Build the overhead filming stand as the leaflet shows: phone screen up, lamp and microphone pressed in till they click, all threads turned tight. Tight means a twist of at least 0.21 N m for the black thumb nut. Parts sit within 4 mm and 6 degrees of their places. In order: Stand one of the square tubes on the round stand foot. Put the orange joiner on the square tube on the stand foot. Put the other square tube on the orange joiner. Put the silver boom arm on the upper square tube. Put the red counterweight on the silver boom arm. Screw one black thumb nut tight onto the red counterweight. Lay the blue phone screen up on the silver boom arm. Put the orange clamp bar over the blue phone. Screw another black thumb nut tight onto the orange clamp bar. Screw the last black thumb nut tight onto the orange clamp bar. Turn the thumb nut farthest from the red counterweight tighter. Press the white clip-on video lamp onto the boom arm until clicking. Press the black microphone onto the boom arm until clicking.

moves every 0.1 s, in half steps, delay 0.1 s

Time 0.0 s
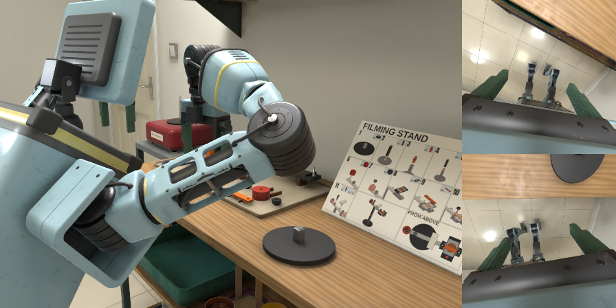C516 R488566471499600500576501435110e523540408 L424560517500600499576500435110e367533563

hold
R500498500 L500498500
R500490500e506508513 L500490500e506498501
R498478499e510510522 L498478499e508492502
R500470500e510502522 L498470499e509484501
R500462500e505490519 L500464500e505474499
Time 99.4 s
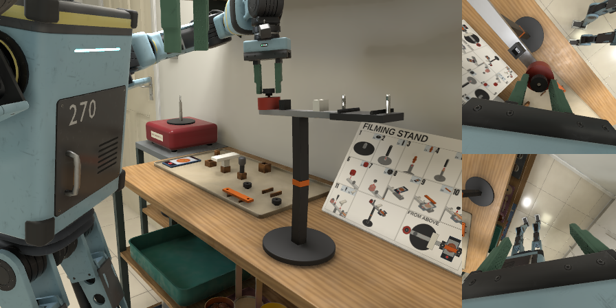C516 R487505390500600500477500403110e443485339 L525534503505599489403507525039e488494577

L500498500494392510500
L498500499493390512500
L500500500493390512500e496488500
L500500500495390513500
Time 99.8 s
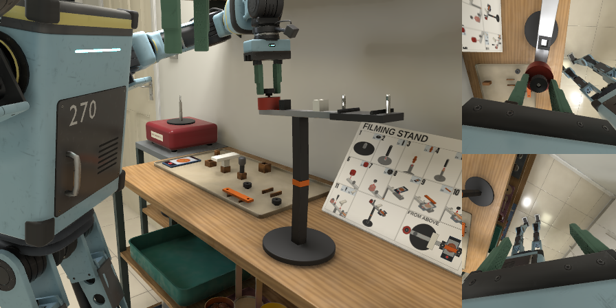C516 R487505390500600500477500403110e443485339 L525534502505599489415498447039e487492577

L500498500493392512500
L500500500493392512500e496486500
L500500500494392510500
L500500500496390511500
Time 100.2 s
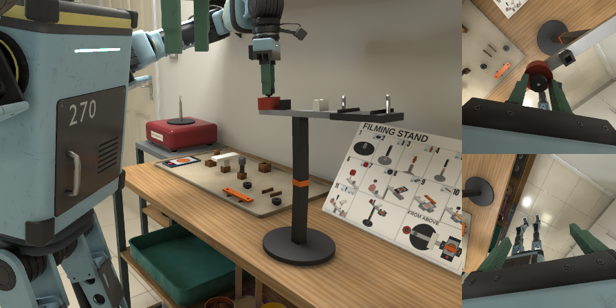C516 R487505390500600500477500403110e443485339 L525534503505599489490489401039e486488577

L500500500495390513500
L500500500493392512500e496488500
L500500500493392512500
L500500500494390510500
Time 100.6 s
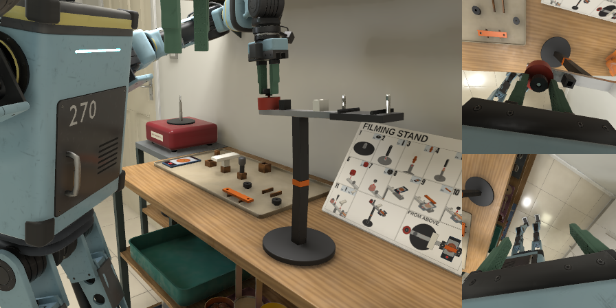C516 R487505390500600500477500403110e443485339 L525534503505599489558488419039e486487577

L500500500494390510500e496484495
L498500499493392512500
L498498499494408510500
L500500500499448506500
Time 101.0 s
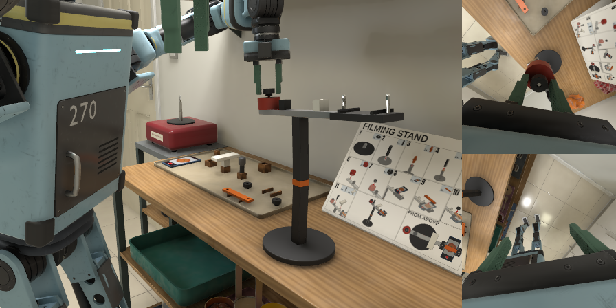C516 R487504390500600500477500403110e443485339 L525534503505599489599493487039e485484577

hold
hold
L500500500500502500485
hold
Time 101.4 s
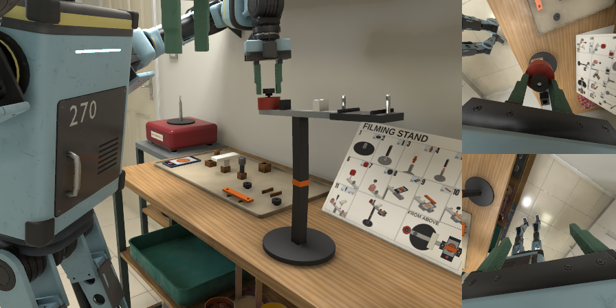C516 R487505390500600500477500403110e443485338 L525534502505599490599496510039e485484576

hold
hold
L500500500501516498500
L500500500501558494500
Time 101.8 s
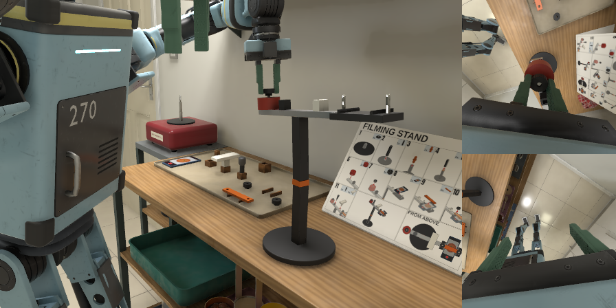C516 R487505390500600500477500403110e443485339 L525534502505599489599496509029e485484576

L500500500503594490500e501508503
L500502500505608487500
L500500500507610488500
L500500500507610488500
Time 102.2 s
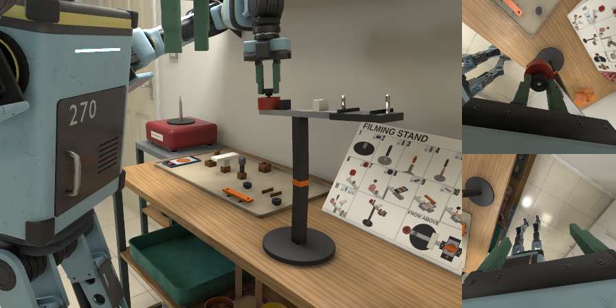C516 R487504390500600500477500403110e443485339 L525534502505599489588490453029e485486576

L502500501506610490500e503510502
L500500500504610489500
L500500500504610489500
L501500498505612487500e502508501
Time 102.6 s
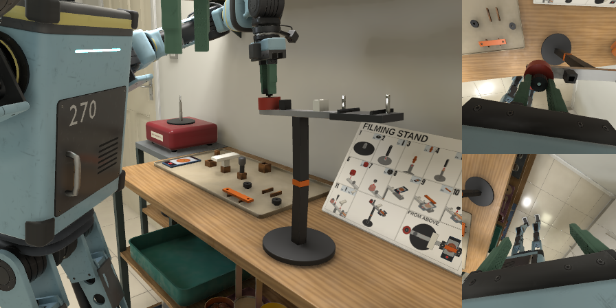C516 R487505390500600500477500403110e443485339 L525534503505599489524489404029e486488577

L501500498505610487500
L500502500504610489500
L500502500506610490500e504510500
L500502500506610490500
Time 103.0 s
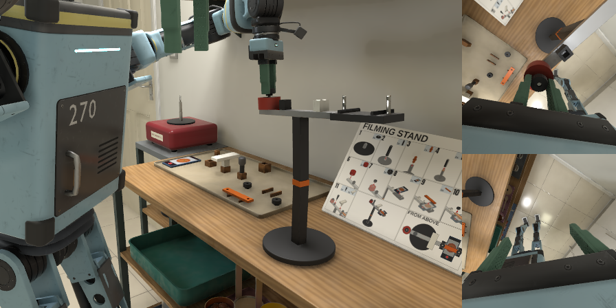C516 R487505390500600500477500403110e443485339 L525534503505599489445494417029e487491577

L498502499507610488500
L500502500507612488500e502508501
L500502500506612490500
L501500498506610490500
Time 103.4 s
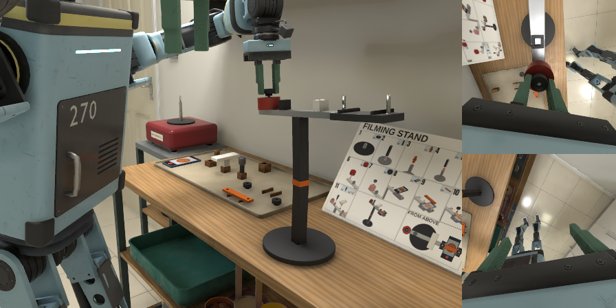C516 R487504390500600500477500403110e443485338 L525534503505599489401503484029e488493577

L501500498506610490500e503506499
L500500500506610490500
L500502500504610489500
L500502500504610489500e502508501
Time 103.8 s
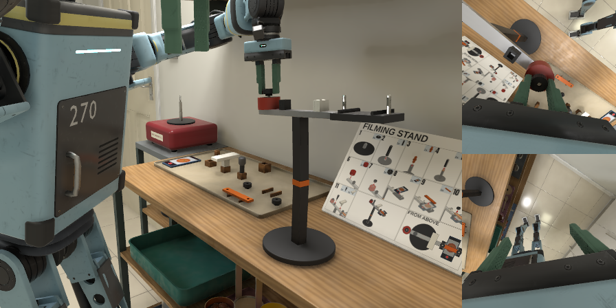C516 R487505390500600500477500403110e443485339 L525534502505599490421510561029e488494576

L500500500507610488500
L498500499507610488500
L500500500504610489500e500506500
L500500500504612489500
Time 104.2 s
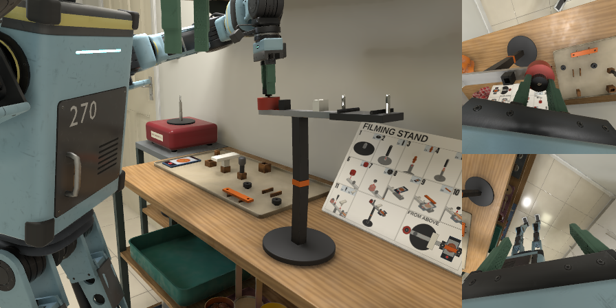C516 R487505390500600500477500403110e443485338 L525534502505599490491511599029e489496576

L500500500504610489500
L500500500506610490500
L500500500505594491500e500500500
L500500500503552495500
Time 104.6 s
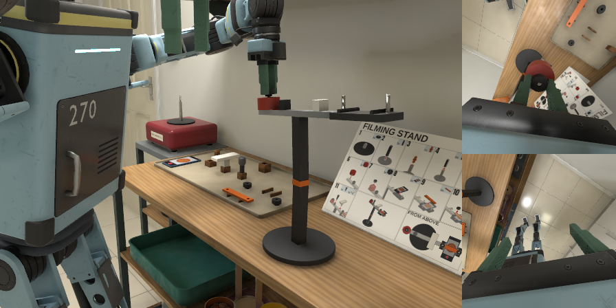C516 R487505390500600500477500403110e443485339 L525534502505599489567505574029e490498576

hold
hold
L500500500500500500510
hold
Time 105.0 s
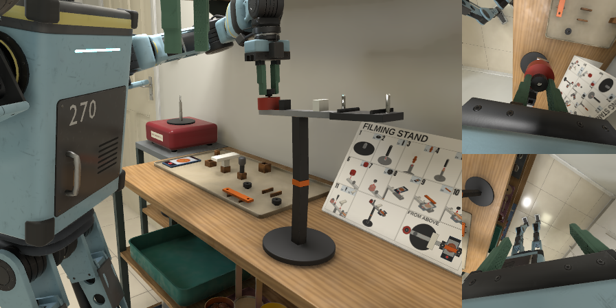C516 R487505390500600500477500403110e443485339 L525534502505599489582502557029e489498576

hold
hold
L500500500499498502500
L500500500497464505500
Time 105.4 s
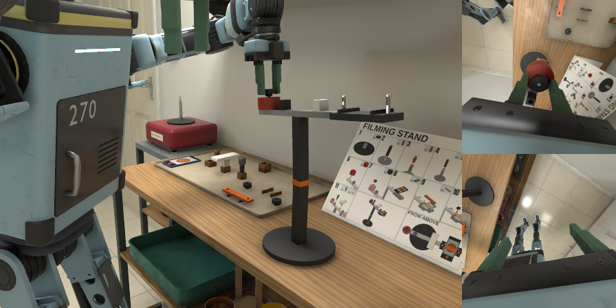C516 R487505390500600500477500403110e443485339 L525534502505599489582502557039e489498576

L500500500495420509500
L500500500494396510500
L500500500494390510500e496490502
L500500500494390510500
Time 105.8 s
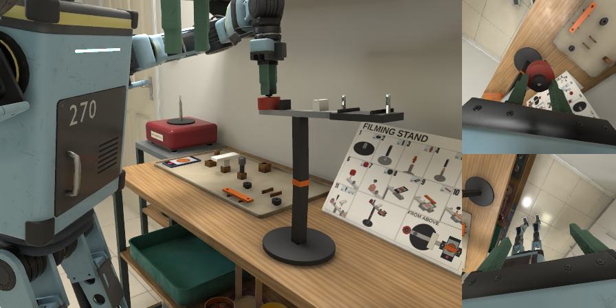C516 R487505390500600500477500403110e443485339 L525534502505599489537509592039e489498576

L500500500496390511500
L500500500495390513500e498490499
L500500500493390512500
L500500500493390512500
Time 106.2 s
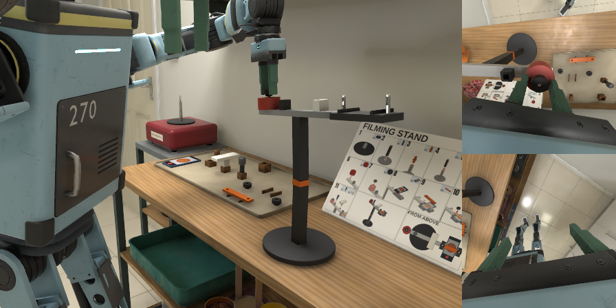C516 R487504390500600500477500403110e443485339 L526534502505599489457512589039e489496576

L498502499495390513500e497490501
L500500500495390513500
L500498500494390510500
L500500500494390510500e497492501
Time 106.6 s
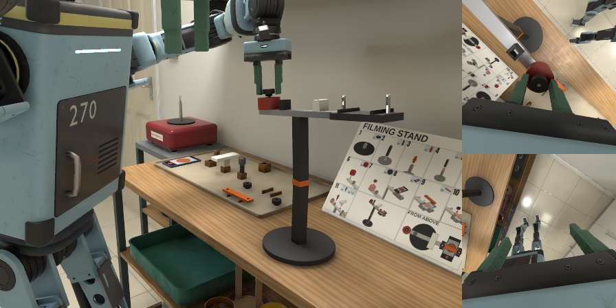C516 R487505390500600500477500403110e443485339 L525534502504599489405507529039e488494577

L500500500493390512500
L500500500495390513500e496486500
L500498500495390513500
L500498500494390510500
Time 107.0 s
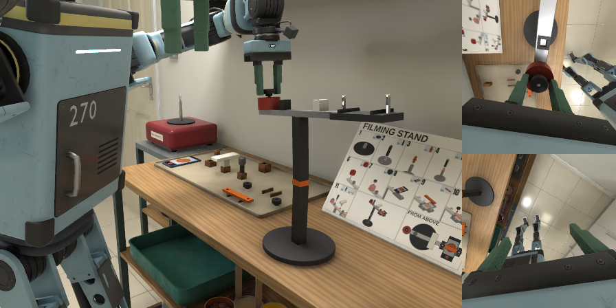C516 R487504390500600500477500403110e443485339 L525534503505599489414499450039e487492577

L500502500493390512500
L500500500493390512500e496488500
L500500500495390513500
L500500500495390513500
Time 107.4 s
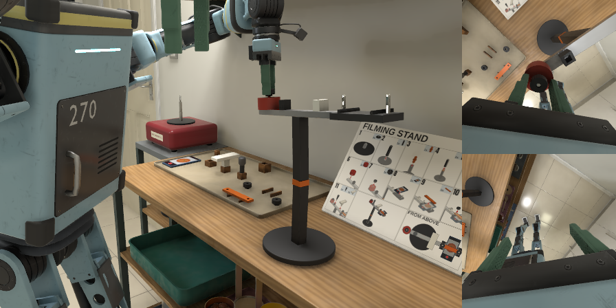C516 R487504390500600500477500403110e443485339 L525534503505599489488490401039e486489577

L500502500493390512500e496488500
L500500500494390510500
L498498499494390510500
L498500499495390513500
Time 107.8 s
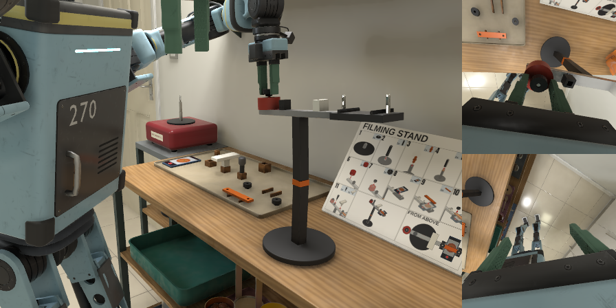C516 R487505390500600500477500403110e443485339 L525534503505599489557488418039e486487577

L500500500493390512500e497488498
L502500501493390512500
L500500500494392510500e495484497
L500500500498426508500
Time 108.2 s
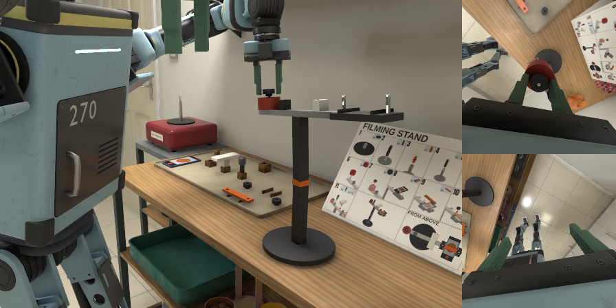C516 R487505390500600500477500403110e443485339 L525534503505599489599494486039e485485577

L498498499498470503500
hold
L500500500500500500485
hold
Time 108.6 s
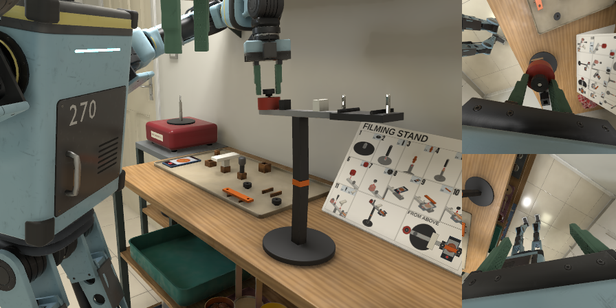C516 R487505390500600500477500403110e443485339 L525534503505599489599496510039e484484576

hold
hold
L500500500500504500500
L500500500502538497500
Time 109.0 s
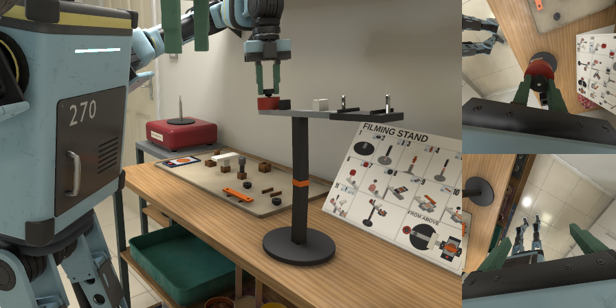C516 R487505390500600500477500403110e443485339 L525534502505599489599496510029e485484576

L500500500503580490500
L500500500504604489500e503510502
L500500500505610487500
L500500500507610488500
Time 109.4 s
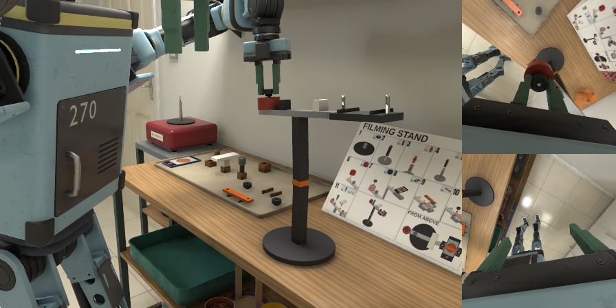C516 R487505390500600500477500403110e443485338 L525534503505599489587491452029e485486577

L501500498507610488500e504512500
L502500501504610489500
L500500500504610489500e502508501
L500500500504610489500
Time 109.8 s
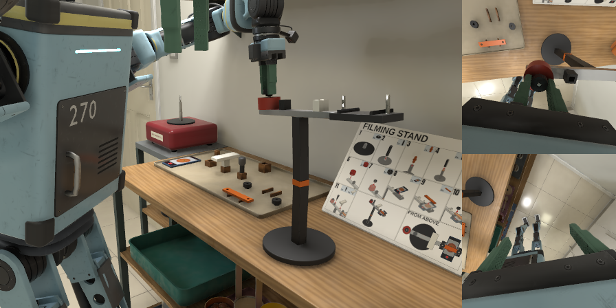C516 R487504390500600500477500403110e443485339 L525534503505599489524488404029e486488577

L501500498505610487500
L500500500504610489500e502508501
L500500500506610490500
L500500500506610490500
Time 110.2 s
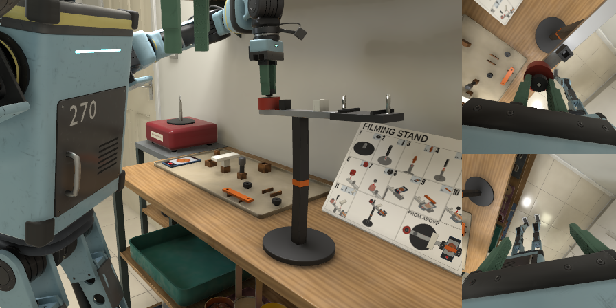C516 R487504390500600500477500403110e443485339 L525534503505599489445494417029e487490577

L500500500504610489500e502510501
L500502500504610489500
L498500499505610487500
L500502500507612488500e503506499
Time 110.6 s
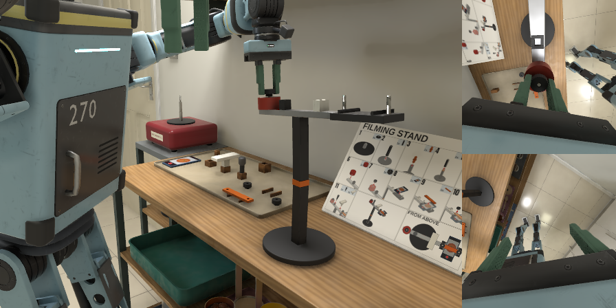C516 R487504390500600500477500403110e443485339 L525534503505599489401503483029e487492577

L500500500507612488500
L500500500506610490500
L500500500506610490500
L500500500507610488500e503506499
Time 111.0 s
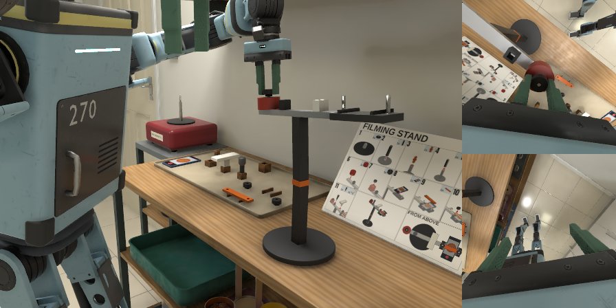C516 R487505390500600500477500403110e443485339 L525534503505599489421510561029e488494577

L500500500505610487500
L500500500504610489500
L500500500504610489500e500502500
L500500500507610488500
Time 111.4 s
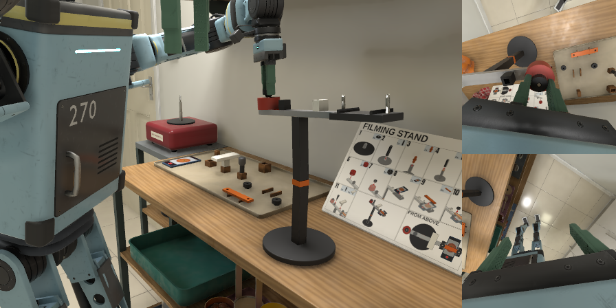C516 R487505390500600500477500403110e443485339 L525534503505599489492511599029e489497577

L500500500505610487500
L500500500504610489500
L500500500506608490500e503506499
L498500499504574493500
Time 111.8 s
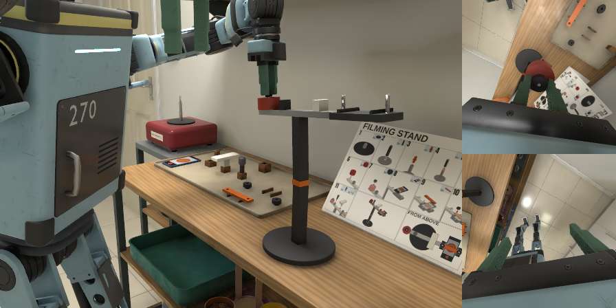C516 R487505390500600500477500403110e443485339 L526534503505599489567505574029e489498576

L498500499501530498500
L500500500500506500500
L500500500
L500500500500500500510
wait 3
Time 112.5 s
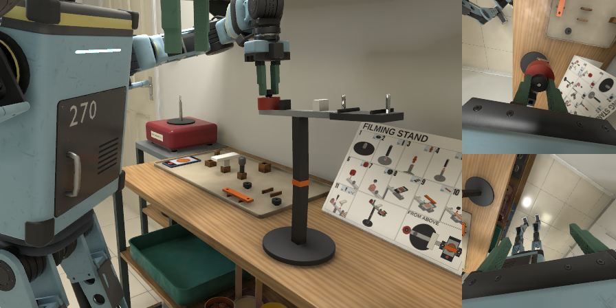C516 R487505390500600500477500403110e443485338 L525534502505599489583502556029e489498576

hold
hold
L500500500499498502500
L500500500497464505500
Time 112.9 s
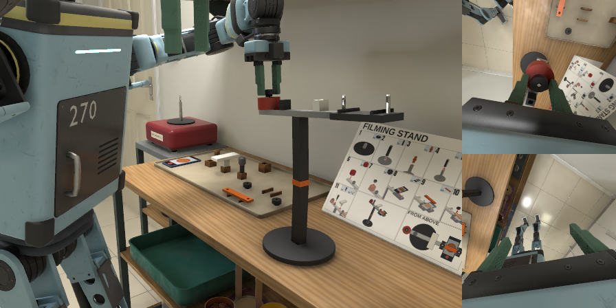C516 R487505390500600500477500403110e443485338 L525534502505599489582502556039e489498576

L500500500495420509500
L500500500494396510500e496490502
L500500500494390510500
L500498500494390510500
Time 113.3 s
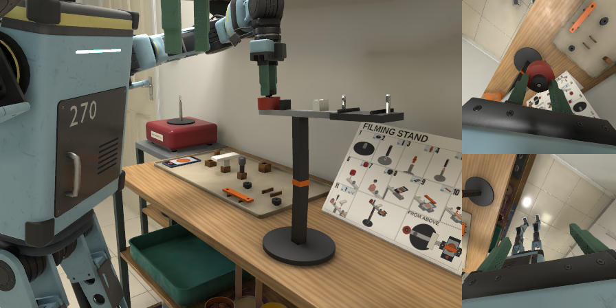C516 R487505390500600500477500403110e443485338 L525534502505599489527509596039e489497577

L500500500495390513500e497492501
L500500500495390513500
L500500500494390510500
L500500500494390510500e497492501
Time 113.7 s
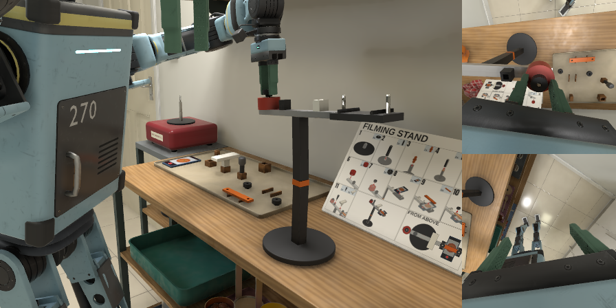C516 R487504390500600500477500403110e443485338 L525534502505599489457512590039e489496577

L500500500493390512500
L500500500493390512500e496488500
L500500500495390513500
L500498500495390513500
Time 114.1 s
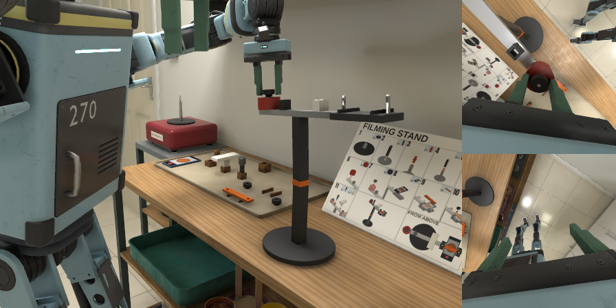C516 R487504390500600500477500403110e443485339 L525534503505599489405508529039e488494577

L500502500493390512500e497490501
L500500500494390510500
L500500500493390512500
L498498499493390512500e496488500
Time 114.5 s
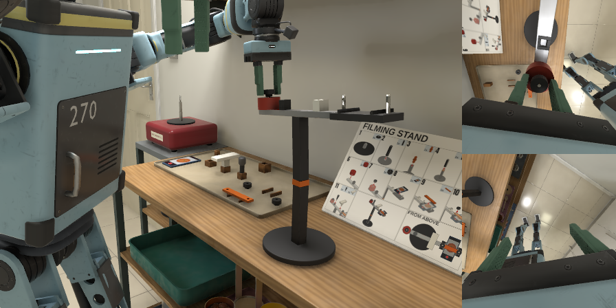C516 R487505390500600500477500403110e443485338 L525534502505599489413499450039e487492577

L500500500495390513500
L500500500495390513500
L500502500493390512500e496488500
L500500500494390510500
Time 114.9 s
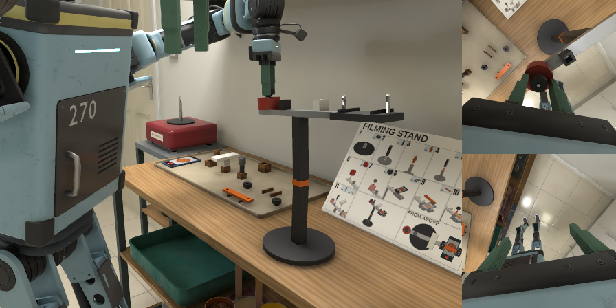C516 R487505390500600500477500403110e443485339 L525534502504599489478490403039e487490577

L500498500494390510500
L498500499493390512500
L500500500493390512500e497488498
L500500500495390513500
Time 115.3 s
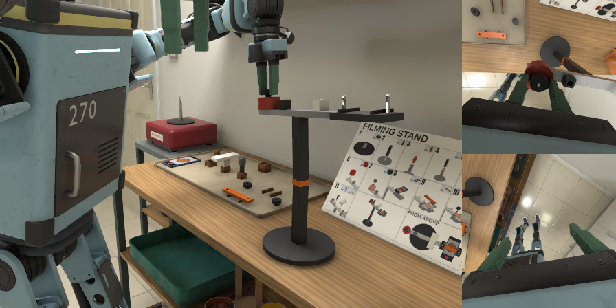C516 R487505390500600500477500403110e443485339 L525534502505599489557488418039e486488577

L500500500495390513500
L500500500493390512500e494484499
L500500500494392510500
L500500500496426507500
